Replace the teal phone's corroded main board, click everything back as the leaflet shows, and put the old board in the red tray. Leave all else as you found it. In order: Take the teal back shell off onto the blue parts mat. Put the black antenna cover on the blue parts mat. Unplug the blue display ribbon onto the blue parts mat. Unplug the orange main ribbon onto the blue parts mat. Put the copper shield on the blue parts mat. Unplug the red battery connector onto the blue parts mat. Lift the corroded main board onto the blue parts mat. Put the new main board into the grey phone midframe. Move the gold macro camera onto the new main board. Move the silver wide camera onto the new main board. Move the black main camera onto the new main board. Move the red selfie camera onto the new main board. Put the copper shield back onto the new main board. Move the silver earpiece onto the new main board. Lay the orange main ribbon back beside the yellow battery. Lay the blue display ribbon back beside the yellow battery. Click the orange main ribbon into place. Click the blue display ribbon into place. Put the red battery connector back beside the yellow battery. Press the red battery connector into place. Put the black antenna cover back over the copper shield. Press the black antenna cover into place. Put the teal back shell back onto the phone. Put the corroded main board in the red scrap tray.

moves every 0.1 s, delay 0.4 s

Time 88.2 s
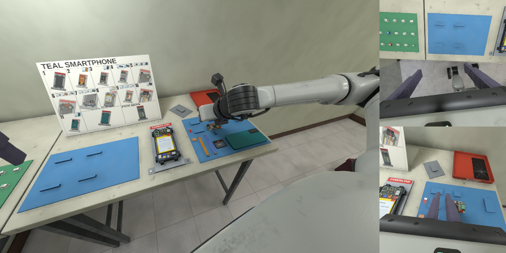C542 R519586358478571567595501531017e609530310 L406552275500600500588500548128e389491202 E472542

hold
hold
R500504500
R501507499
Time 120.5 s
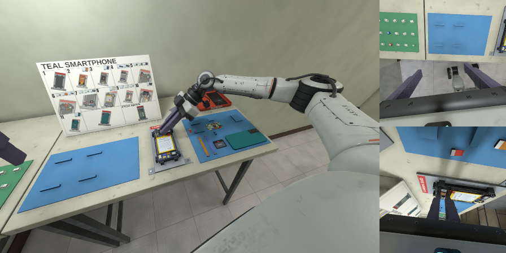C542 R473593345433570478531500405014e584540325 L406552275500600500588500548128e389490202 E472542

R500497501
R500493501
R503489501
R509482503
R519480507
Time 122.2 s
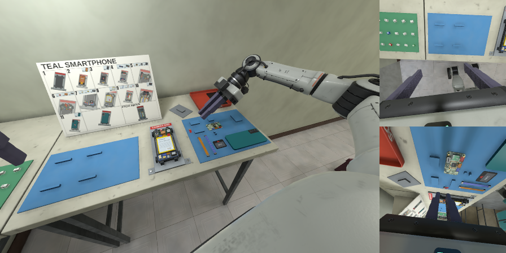C542 R517584360432570480529501404018e606538312 L406552275500600500588500548128e389491202 E472542

R501510500
hold
hold
hold
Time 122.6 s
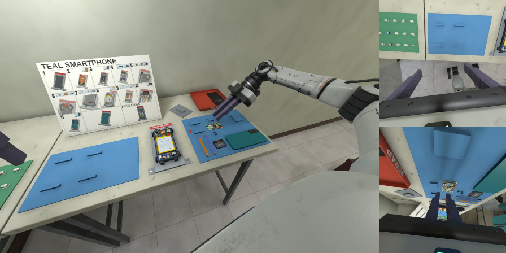C542 R532591365432570479529500404018e608540310 L406552275500600500588500548128e389491202 E472542

R499504500500500500495
R499507500
R499508500
R500506501
hold
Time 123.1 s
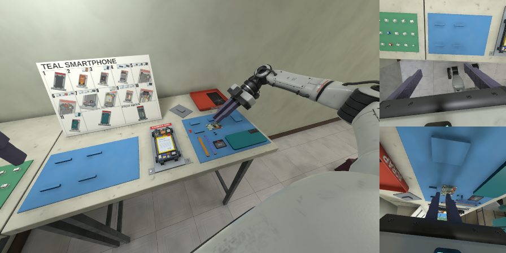C542 R532594365432571480529500404018e608540311 L406552275500600500588500548128e389490202 E472542

R500501500
hold
R500500500
hold
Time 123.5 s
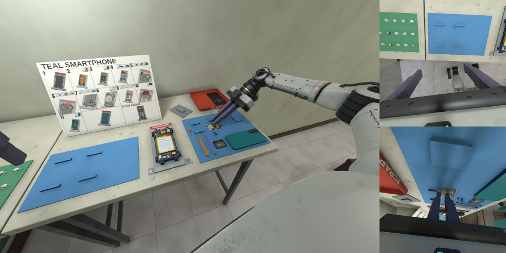C542 R532597365432571479529500404013e608541311 L406552275500600500588500548128e389490202 E472542

hold
R500500500500500500497
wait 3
R500500500500500500497
hold
hold
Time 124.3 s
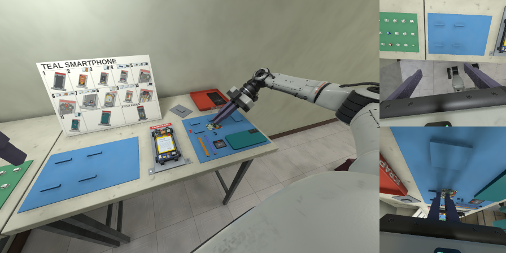C542 R532597365432571480529500404010e608541311 L406552275500600500588500548128e389490202 E472542

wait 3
R500498500
R500496500
R500493500
R500490500
R497481499
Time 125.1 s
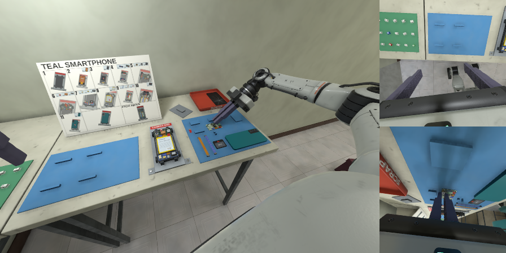C542 R532597365432571480529500404007e608541311 L406552275500600500588500548128e389490202 E472542

R492473498
R476476494499500500500
R460483489498500501500
R452492486498499501500e487497511
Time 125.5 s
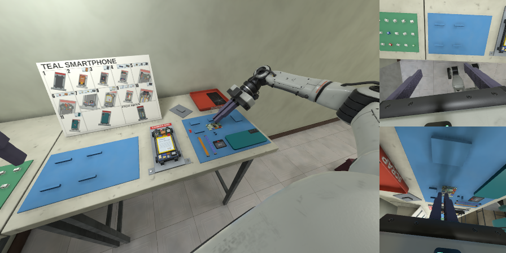C542 R532594365432571480529500404007e608541311 L406552275500600500588500548128e389490202 E472542

R450497486498499501500e483497513
R449500486
R449500486499500501500
R449500486498500501500
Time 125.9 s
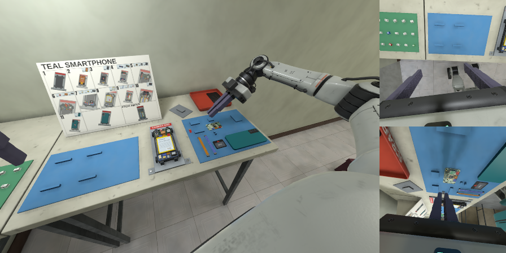C542 R522585363432570479529499404007e606539313 L406552275500600500588500548128e389490202 E472542

R450500487498499501500
R451503487499499501500
R455507488499500501500e474500511
R470512491
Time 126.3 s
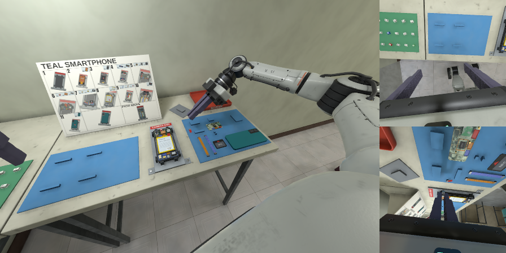C542 R499584356432569476530497405007e597538318 L406552275500600500588500548128e389490202 E472542

R485515496
R495511499
hold
hold
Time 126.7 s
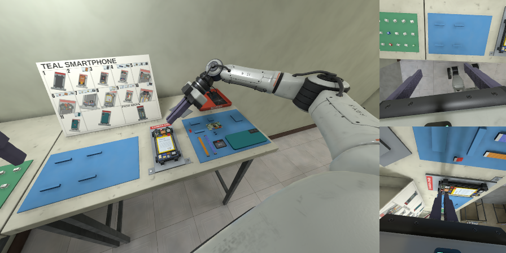C542 R478585351432568474532495405007e585539325 L406552275500600500588500548128e389490202 E472542

R501504501494500503500
R501508502489500504500
R500507501492500503500
R500504500497500501500
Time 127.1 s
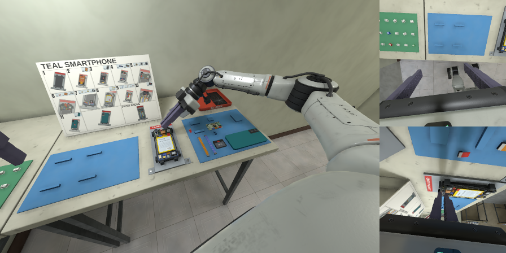C542 R473589350431568474531495405007e582540325 L406552275500600500588500547128e389490202 E472542

R501502501
R501501503
R502501503502501500500
R502501503504501501500
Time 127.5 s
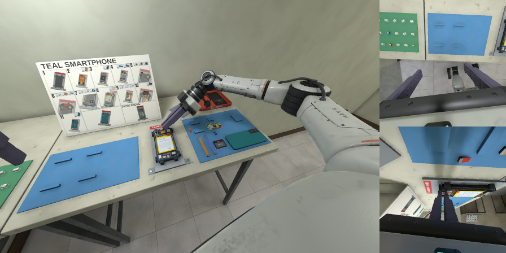C542 R474592350429562467532486406007e580544326 L406552275500600500588500548128e389490202 E472542

R502501503507500499500
R501502502510500497500
R501502502511501495500
R501502502509501495500
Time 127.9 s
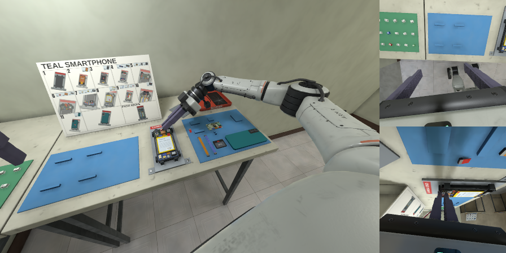C542 R474592350428562467532486406007e581544326 L406552275500600500588500548128e389490202 E472542

R500502501
hold
R500501501501500499500
hold
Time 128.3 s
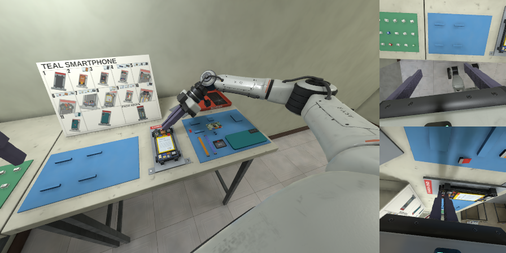C542 R474592350431568475531497405007e583542325 L406552275500600500588500548128e389490202 E472542

hold
R500501501500500500510
hold
hold
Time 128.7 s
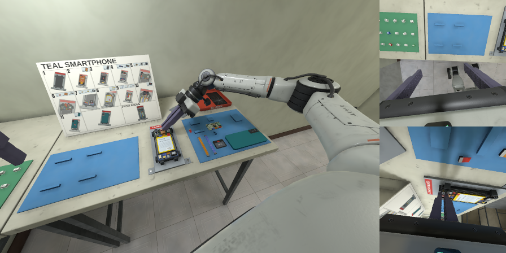C542 R474593350432570478531500405007e583541325 L406552275500600500588500548128e389490202 E472542

hold
hold
hold
hold
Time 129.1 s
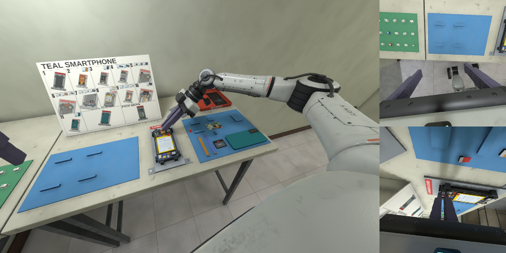C542 R474593350433570478531500405007e583540325 L406552275500600500588500548128e389490202 E472542

R500499500
R500497500
R500492500
R500490500
R500493500
hold
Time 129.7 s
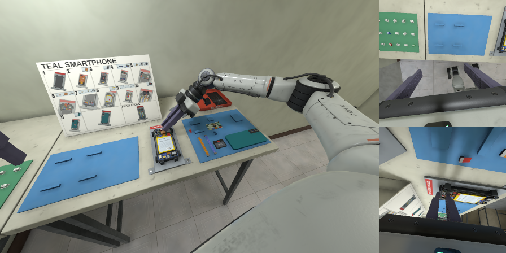C542 R474593350433571478531500405017e583540325 L406552275500600500588500548128e389490202 E472542

hold
hold
R507490496
R514482492501498499500
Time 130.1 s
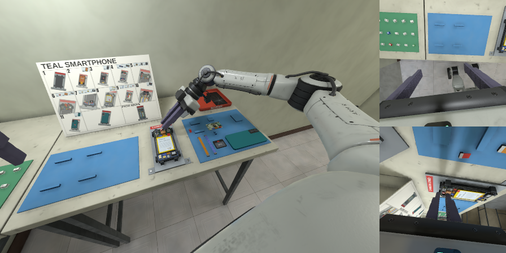C542 R474590350433571478531500405017e583539325 L406552275500600500588500548128e389490202 E472542

R517486490508486496500
R518496489514472493500
R524502486517466491500e488486504
R531503483518465490500e495485501
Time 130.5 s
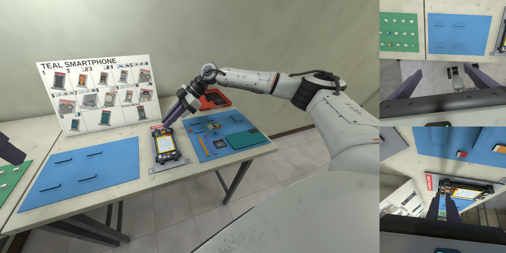C542 R476586349433571478531500405017e585539325 L406552275500600500588500548128e389490202 E472542

R535502483518465490500
R536502484518465490500
R535502485518465490500
R534502485518465490500
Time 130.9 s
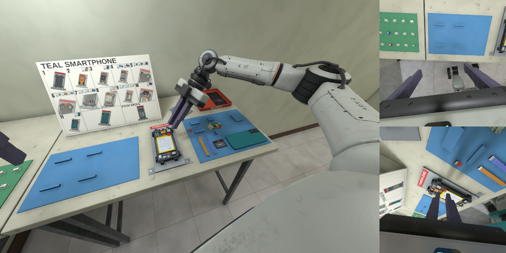C542 R486585343452583471567514427017e584534325 L406552275500600500588500548128e390490202 E472542

R532502487518465490500
R529503490517466490500
R525509491514472492500e508495496
R520517492510480494500
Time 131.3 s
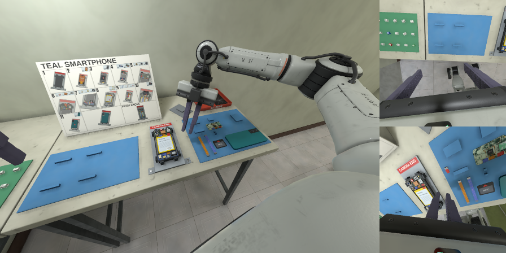C542 R501585336479595478596515477017e585529324 L406552275500600500588500548128e389490202 E472542

R513522494505489497500
R506522497
R502513499
hold
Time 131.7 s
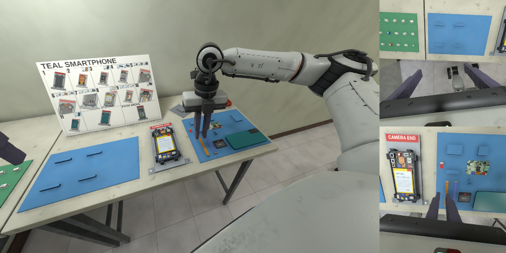C542 R514589332498600497597503525017e588527323 L406552275500600500588500547128e390490202 E472542

R499500500
hold
hold
R500500500
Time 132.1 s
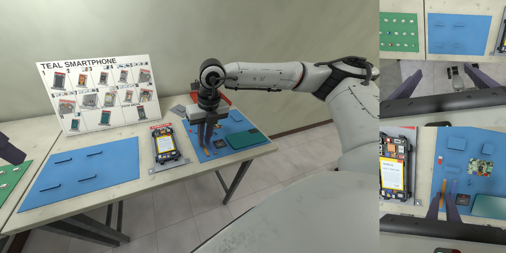C542 R516596330500600500595500531017e591530322 L406552275500600500588500548128e389490202 E472542

R500501500
R500504501
R500507501
R501508501
R501506500
R500503499
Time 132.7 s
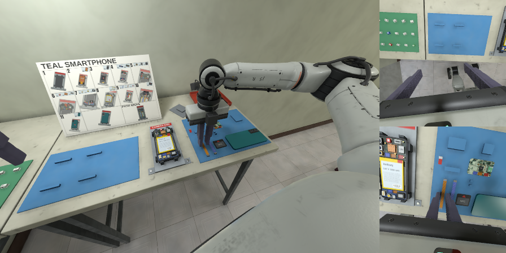C542 R516596330500600499595500531017e591530322 L406552275500600500588500548128e389490202 E472542

R500501500501500500500
hold
R500500500
R500500500500500500491
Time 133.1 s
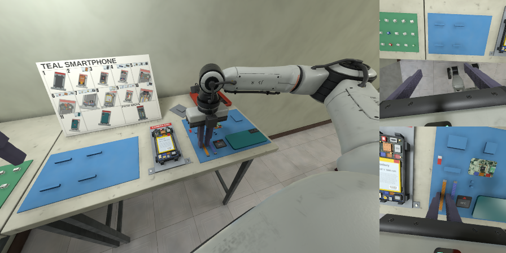C542 R516599331500600499595500531017e591531322 L406552275500600500588500548128e389490202 E472542

hold
hold
hold
hold
R499498500
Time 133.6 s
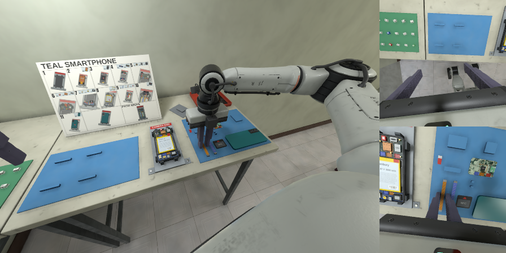C542 R516599331500600500595500531017e591531322 L406552275500600500588500548128e389490202 E472542

R499496500
R500493500
R500490500
R499483500
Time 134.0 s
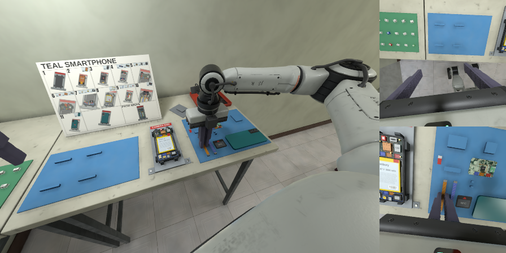C542 R516599331500600500595500531009e591531322 L406552275500600500588500548128e389490202 E472542

R494476500
R483476499
R471482499e472486509
R464490499
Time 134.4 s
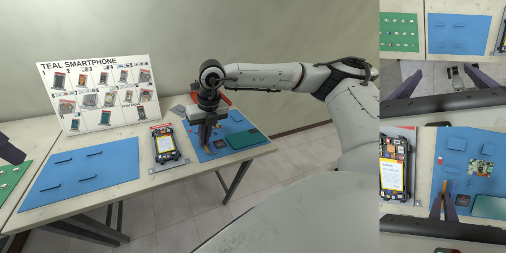C542 R516595331500600500595500531009e591530322 L406552275500600500588500548128e389490202 E472542

R461497499
R460500499
R460501500
R460503500
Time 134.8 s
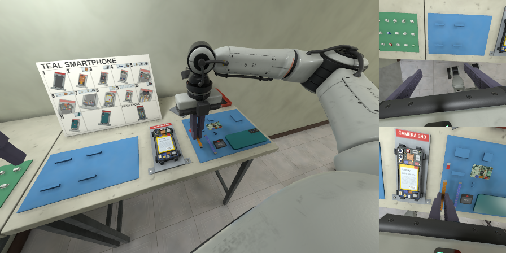C542 R507586331500600500595500531009e583525324 L406552275500600500588500548128e389490202 E472542

R463506499
R474511499
R486514500
R495510501
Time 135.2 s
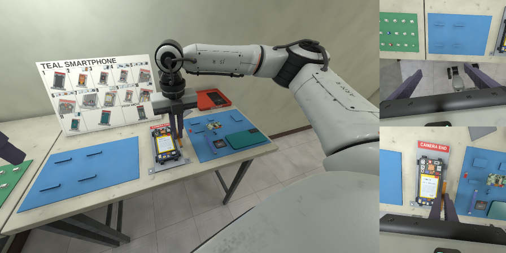C542 R489586330501600500595499531009e566523328 L406552275500600500588500548128e390490202 E472542

R499503500
hold
hold
hold
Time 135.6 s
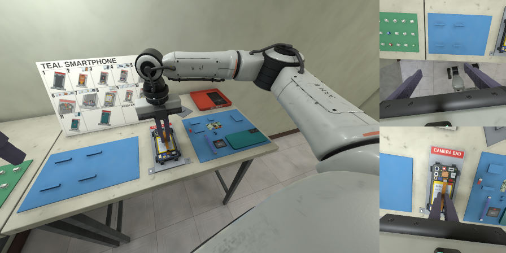C542 R479591330501600500595500531009e554525329 L406552275500600500588500547128e390490202 E472542

R500504501
R500507501
R500507501
R500505500
R500503500
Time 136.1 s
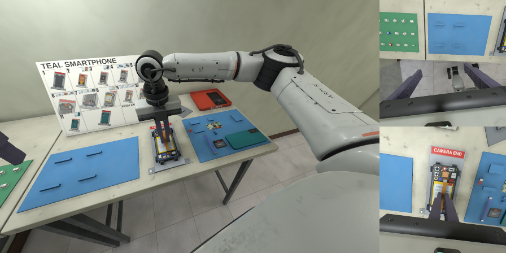C542 R479591330500600500595500531009e554525329 L406552275500600500588500548128e389490202 E472542

hold
hold
R500500500500500500540
R500500500500500500540
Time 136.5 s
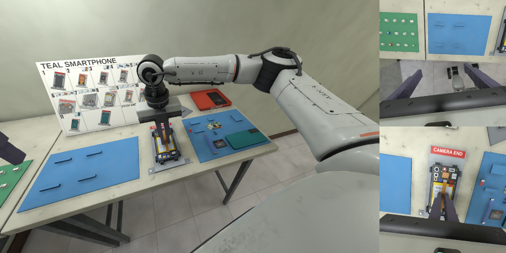C542 R479594330500600500595500531009e554527329 L406552275500600500588500548128e389490202 E472542

R500500500500500500540
R500500500500500500540
R500500500500500500540
R500500500500500500540
R500500500500500500540
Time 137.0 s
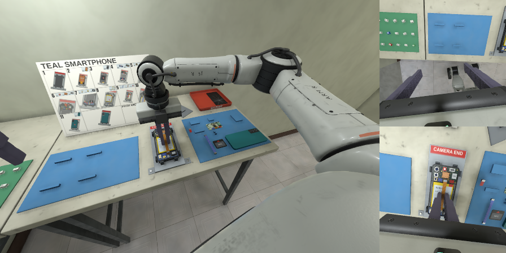C542 R479594330500600500595500531011e554527329 L406552275500600500588500548128e389490202 E472542

R500500500500500500527
hold
hold
hold
